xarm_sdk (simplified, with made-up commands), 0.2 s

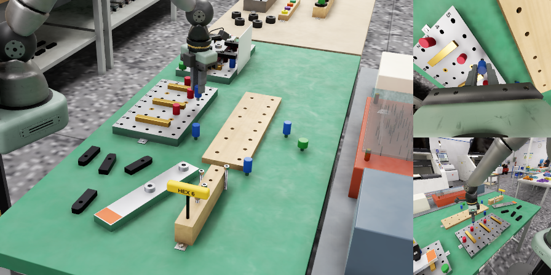R 404 -339 901, 0 0 -100, -17 -99 0, 20. Base. Camera -693 -1235 1547, 68 53 -50, 63 -78 3
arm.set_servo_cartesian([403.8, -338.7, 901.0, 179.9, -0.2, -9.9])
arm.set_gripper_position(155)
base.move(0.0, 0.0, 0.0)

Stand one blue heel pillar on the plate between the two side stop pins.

arm.set_servo_cartesian([404.6, -339.5, 893.9, 179.9, 0.0, -9.8])
arm.set_gripper_position(0)
base.move(-0.2, 0.0, 0.0)
